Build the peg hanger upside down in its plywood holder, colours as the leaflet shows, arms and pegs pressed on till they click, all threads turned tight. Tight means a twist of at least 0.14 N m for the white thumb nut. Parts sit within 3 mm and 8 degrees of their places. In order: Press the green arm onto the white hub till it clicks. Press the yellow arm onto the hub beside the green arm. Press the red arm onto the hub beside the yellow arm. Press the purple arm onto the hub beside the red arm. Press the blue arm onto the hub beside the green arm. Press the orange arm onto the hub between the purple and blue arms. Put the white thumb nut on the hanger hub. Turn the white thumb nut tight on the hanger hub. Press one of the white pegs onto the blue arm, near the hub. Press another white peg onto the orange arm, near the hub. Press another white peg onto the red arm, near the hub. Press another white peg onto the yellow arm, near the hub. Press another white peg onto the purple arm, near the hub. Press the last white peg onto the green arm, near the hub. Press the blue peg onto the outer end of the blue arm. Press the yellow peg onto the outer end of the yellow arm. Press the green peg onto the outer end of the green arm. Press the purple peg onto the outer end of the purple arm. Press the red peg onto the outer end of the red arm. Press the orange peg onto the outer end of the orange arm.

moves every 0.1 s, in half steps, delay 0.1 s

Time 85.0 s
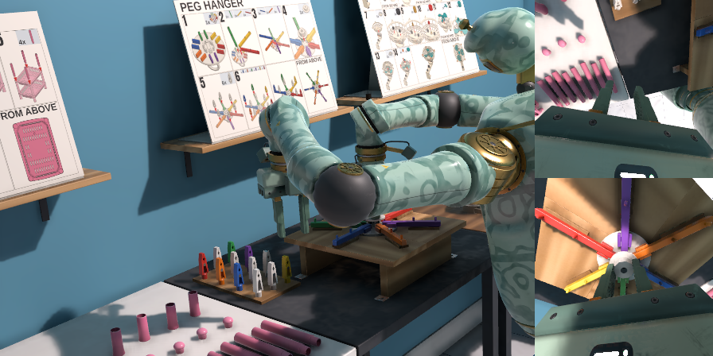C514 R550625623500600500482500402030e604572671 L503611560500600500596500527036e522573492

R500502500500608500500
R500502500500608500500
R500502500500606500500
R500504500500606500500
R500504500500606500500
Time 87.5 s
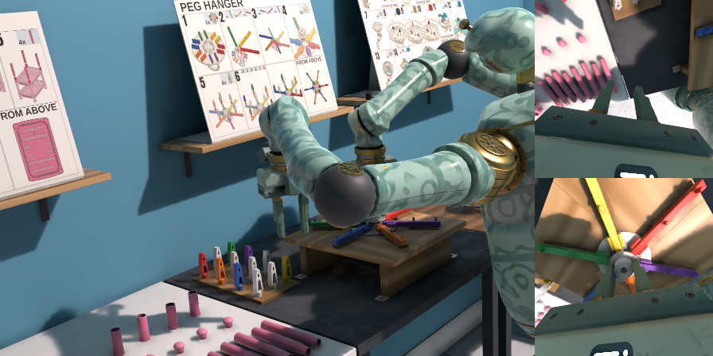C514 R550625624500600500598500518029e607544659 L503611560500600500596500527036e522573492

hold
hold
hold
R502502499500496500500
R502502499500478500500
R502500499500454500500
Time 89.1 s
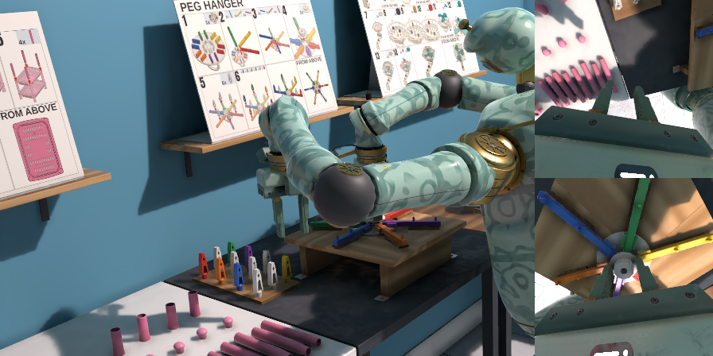C514 R550625623500600500460500592040e604566670 L503611560500600500596500527036e522573492

R500498500500398500500
R500498500501398502500
R502500499501398502500
R502500499503398501500e497544499
R500500500502398499500
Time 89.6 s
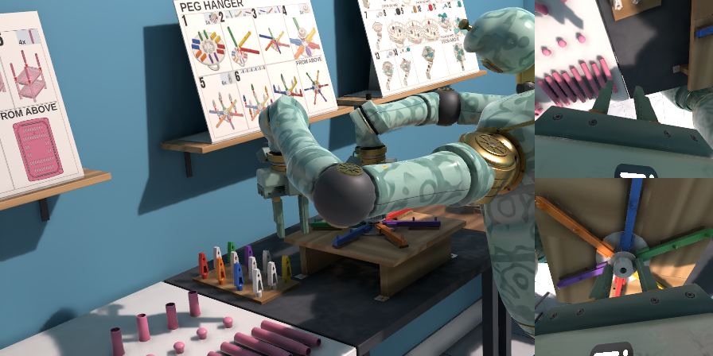C514 R550625624500600500402500518040e604577671 L503611560500600500596500527036e522573492

R500500500502398499500
R500500500503398501500
R500498500501398502500e496542491
R502498499500398500500
R502500499503398501500
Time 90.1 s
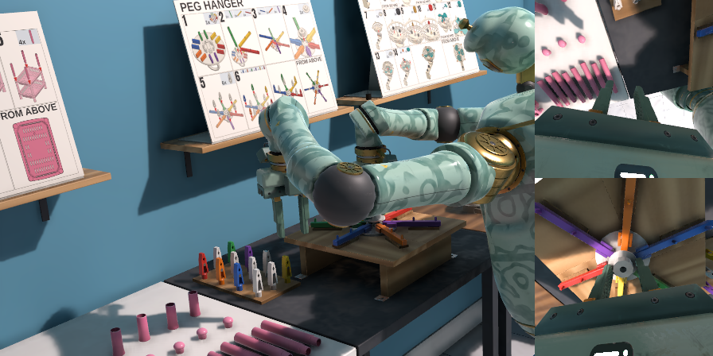C514 R550625624500600499431500428040e603588669 L503611560500600500596500527036e522573492

R500500500503398501500
R500500500502398499500e498514494
R500500500500398500500e499504498
R502498499501398502500e501500502
R502498499501398502500e500500500
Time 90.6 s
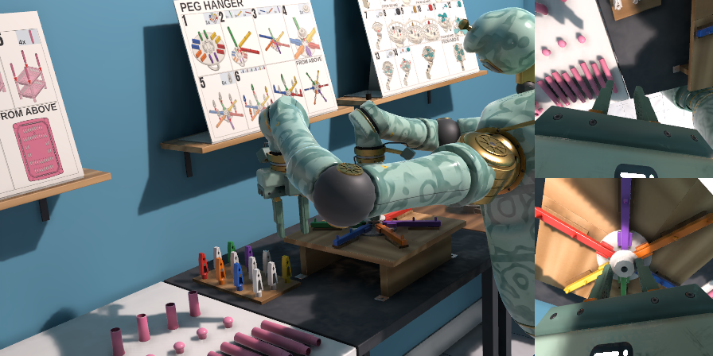C514 R550625623500600500521500402040e603592667 L503611560500600500596500527036e522573492

R500500500503396501500e500500500
R500500500502396499500e500498500
R502498499502398499500
R502498499500398500500
R502500499500402500500
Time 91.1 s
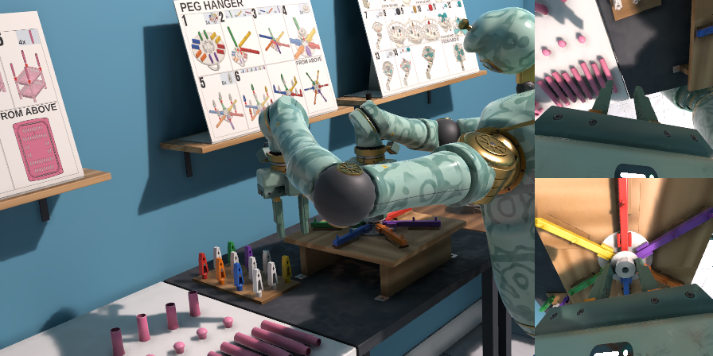C514 R550625623500600500593500463040e602594666 L503611560500600500596500527036e522573492

R500500500501420502500
R500498500501442502500
R502498499502470499500
R502500499502490499500
hold
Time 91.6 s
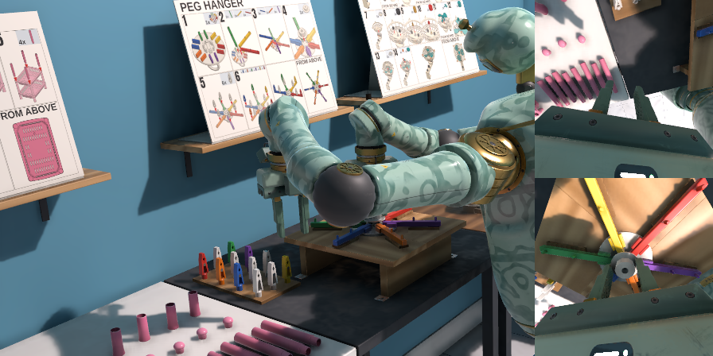C514 R550625623500600500598500518040e602598664 L503611560500600500596500527036e522573492

hold
R500498500500502500486
hold
hold
hold
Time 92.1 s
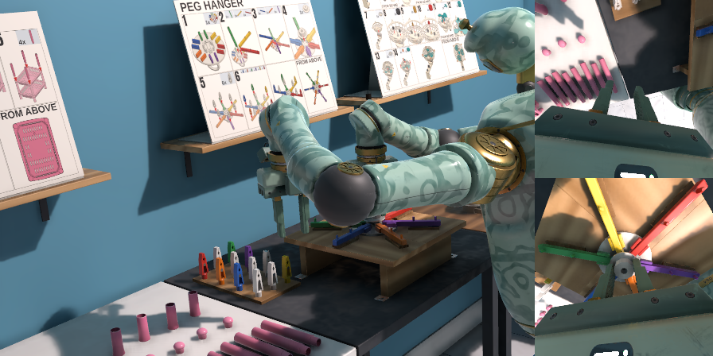C514 R550625623500600500598500518032e602598664 L503611560500600500596500527036e522573492

R500500500500504500500
R500500500500522500493
R500500500500546500504
R500500500498576501500
R500500500498598501500e504472514
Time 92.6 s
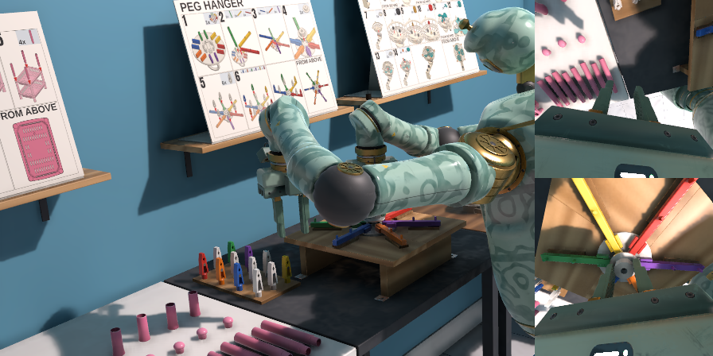C514 R550625623500600500600500494031e603595666 L503611560500600500596500527036e522573492

R499500498500606500500
R497500499500606500500
R497500499498608501500
R497500499498608501500
R497500499498608501500e501466508
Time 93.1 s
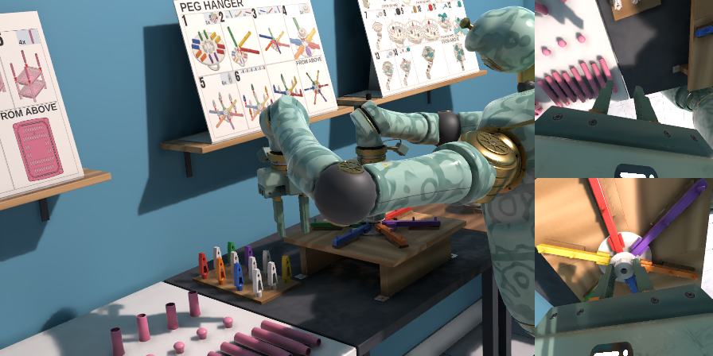C514 R550626623500600500549500413031e603584670 L503611560500600500596500527036e522573492

R497500499498608501500
R498502501498608501500
R498502501498608501500
R498502501500608500500
R498502501500608500500
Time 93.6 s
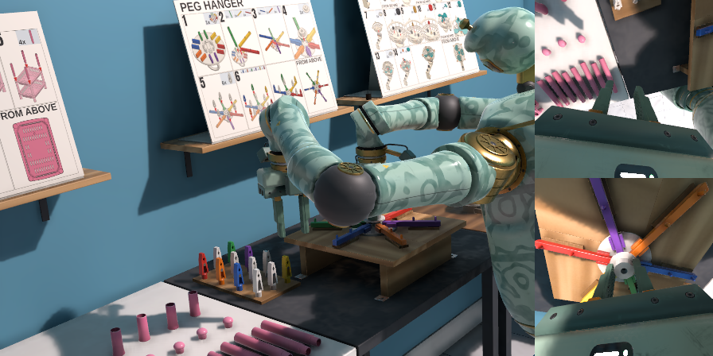C514 R550626623500600500452500412031e604573671 L503611560500600500596500527036e522573492

R498502501500608500500
R498502501500610500500
R499502503498608501500
R501502502500608500500
R501504502500608500500
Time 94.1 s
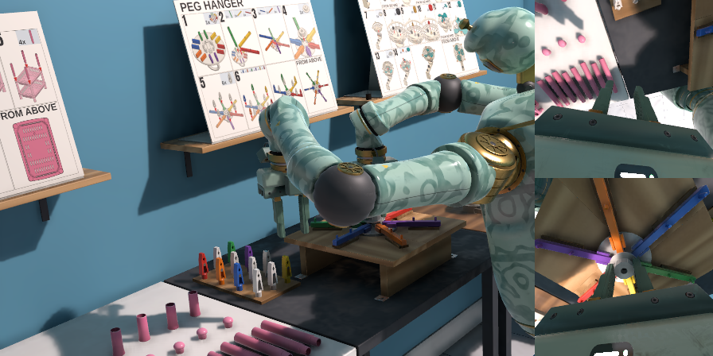C514 R550625623500600500400500495031e605562669 L503611560500600500596500527036e522573492

R501504502500608500500
R501504502500608500500
R503504501500608500500
R503504501500608500500
R503506501500608500500
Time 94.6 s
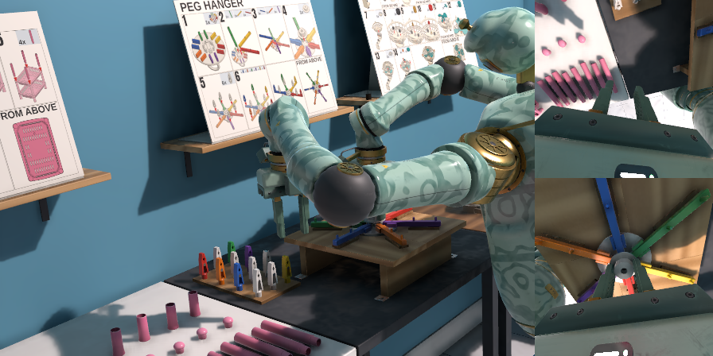C514 R550625623500600500444500583031e606550664 L503611560500600500596500527036e522573492

R502506499500608500500
R504506498500606500500e499480481
R504506498500608500500e500494494
R502506499500608500500e498504501
R502506499500608500500e497504499
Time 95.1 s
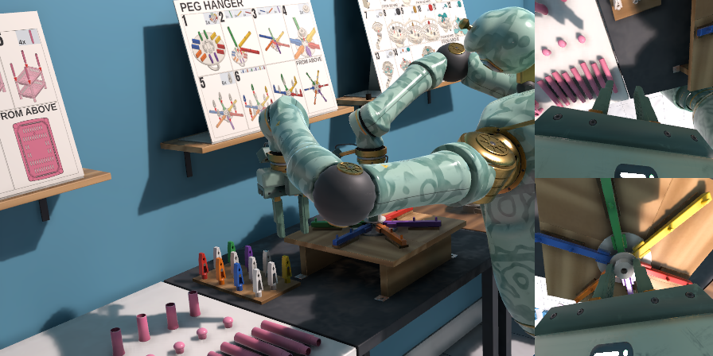C514 R550625624500600500541500591031e606546661 L503611560500600500596500527036e522573492

R502506499498604501500e500500500
R501506497498584501500e500500500
R501504497500560500500e500506504
R501504497500534500500
hold
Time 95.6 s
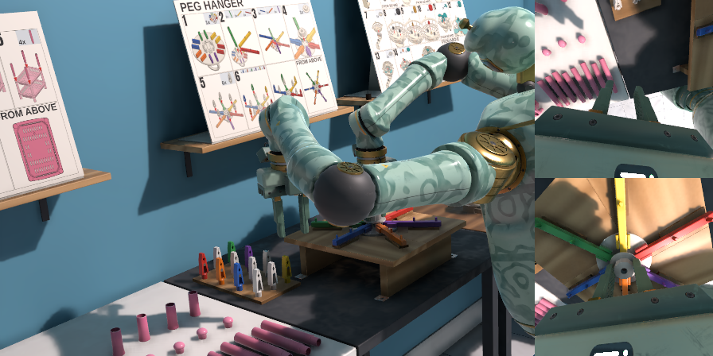C514 R550625624500600500593500537031e606546661 L503611560500600500596500527036e522573492

hold
R501504497500500500510
R502504499500500500509
hold
hold
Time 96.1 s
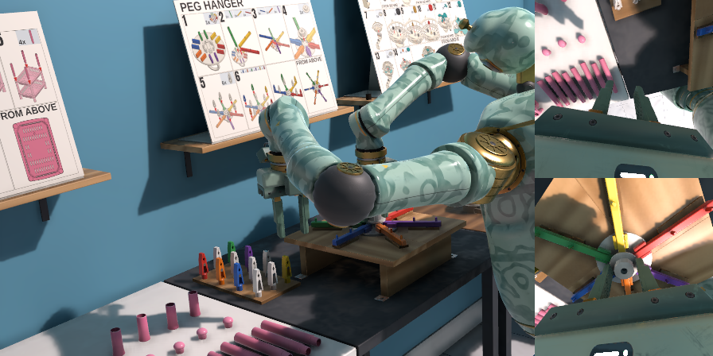C514 R550626623500600500594500535041e606546660 L503611560500600500596500527036e522573492

R502502499500496500500
R502502499500478500500
R500500500500456500500
R500500500500428500500
R500500500500406500500
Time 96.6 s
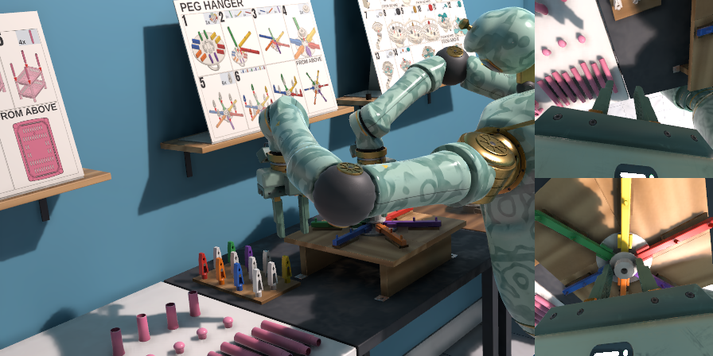C514 R550626623500600500577500563040e606549663 L503611560500600500596500527036e522573492

R502500499500398500500
R500500500500398500500
R500500500500398500500
R500500500500398500500
R500500500500396500500
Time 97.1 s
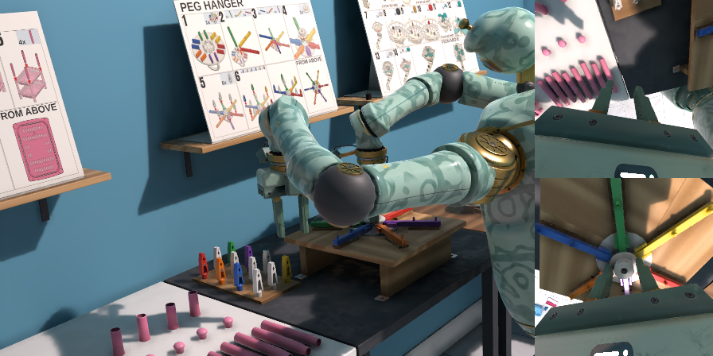C514 R550626623500600499491501600040e605561669 L503611560500600500596500527036e522573492

R500498500503396501500
R499498498503398501500
R501500497500398500500
R502500499500398500500
R501498502503398501500
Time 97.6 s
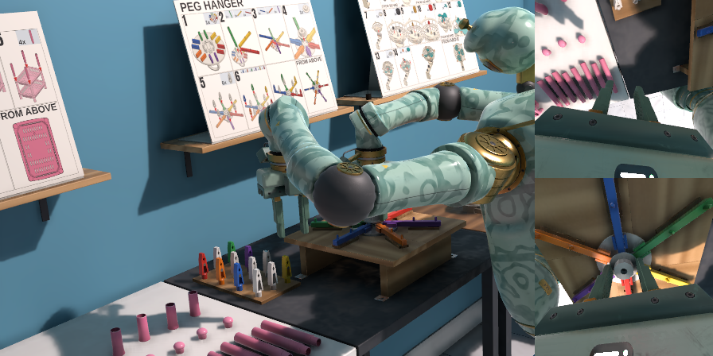C514 R550626623500600499412500547040e604572671 L503611560500600500596500527036e522573492

R500498500503398501500e498544501
R501500497500402500500
R500500500500420500500
R500500500502442499500
R502500499502470499500
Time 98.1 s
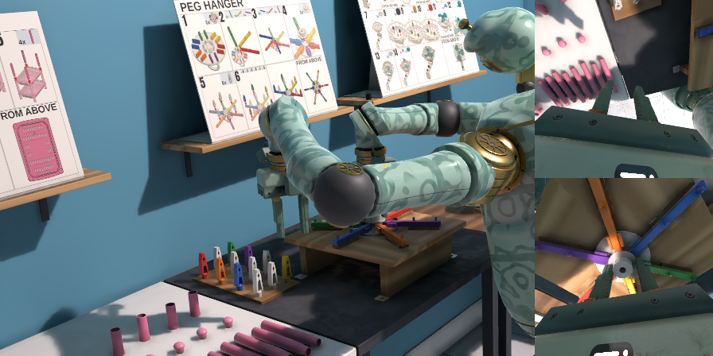C514 R550626624500600500405500469040e603581670 L503611560500600500596500527036e522573492

R502500499501490502500
hold
hold
R500498500500502500486
hold
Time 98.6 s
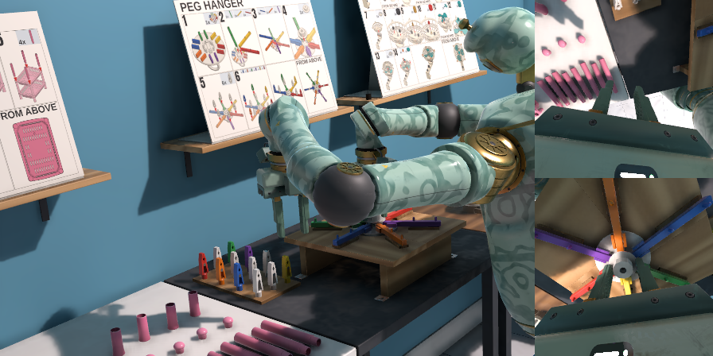C514 R550626623500600500406500465031e603582670 L503611560500600500596500527036e522573492

hold
R500498500500500500500
R500498500500504500494
R500500500500522500500
R500500500500546500500
R500500500500574500500
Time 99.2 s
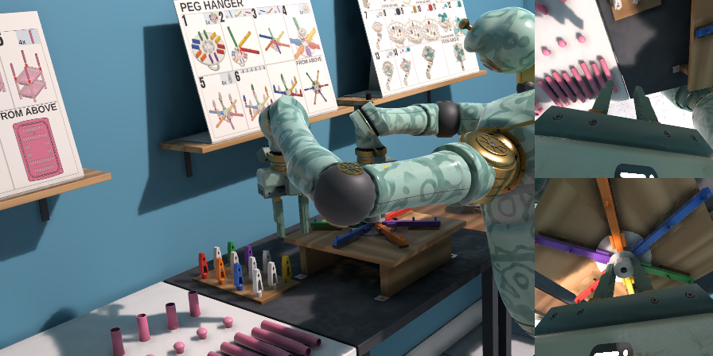C514 R550626624500600500402500482030e604580671 L503611560500600500596500527036e522573492

R500500500500596500500e503468501
R499500498500604500500
R499500498498606501500
R499500498498608501500
R499500498498608501500
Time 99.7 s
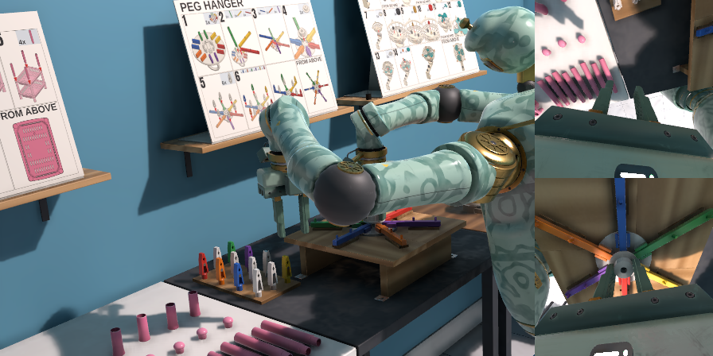C514 R550626624500600500429500570030e604569670 L503611560500600500596500527036e522573492

R499502498498606501500
R500502500498606501500
R500502500500608500500
R500502500500608500500
R500502500498608501500
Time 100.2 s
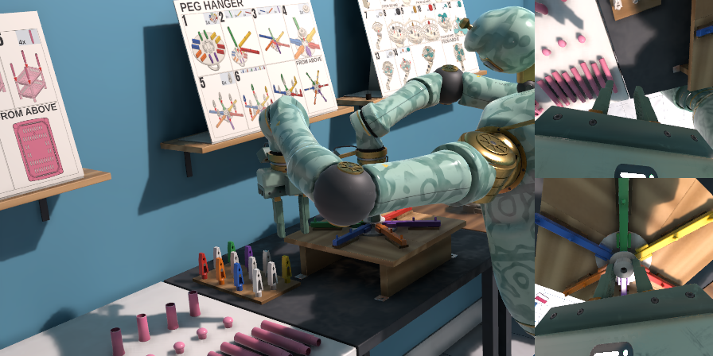C514 R550626623500600500522500598030e605557667 L503611560500600500596500527036e522573492

R500502500500606500500
R500502500500606500500
R502504499500606500500
R503504501500606500500
R503504501500606500500
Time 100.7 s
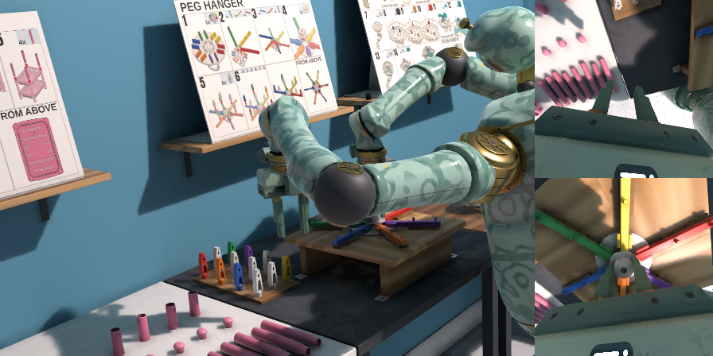C514 R550626623500600500594500533030e606546661 L503611560500600500596500527036e522573492

R503504501500606500500
R503506501500602500500
R503506501500584500500
R503506501502560499500
R503506501502532499500
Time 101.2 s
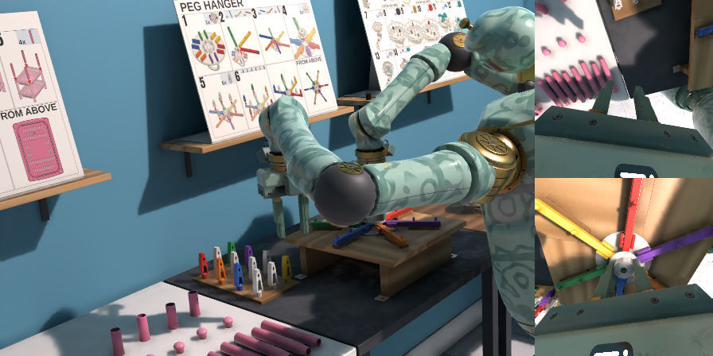C514 R550626623500600500588500452030e607538653 L503611560500600500596500527036e522573492

hold
hold
R503506501500498500510
hold
hold
